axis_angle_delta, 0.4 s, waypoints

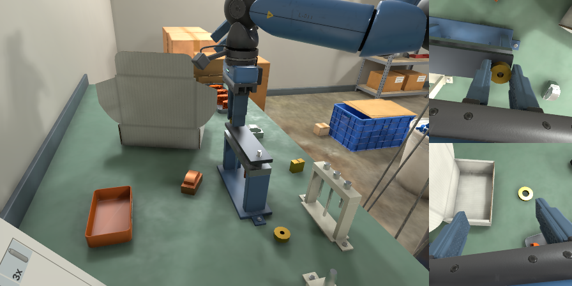R 608 -298 267, 72 -6 -69, 8 -98 17, 94. L 573 -26 150, 0 0 -100, 18 -98 0, 28. Base. Camera 646 540 399, -4 -87 -49, -100 3 3

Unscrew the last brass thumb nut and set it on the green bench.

right position: 0.0 0.0 0.0
left position: 0.0 -0.1 0.0; rotation: 0.01 -0.01 1.00 48.1; gripper: 0.1
base: 0.0 0.0 0.0
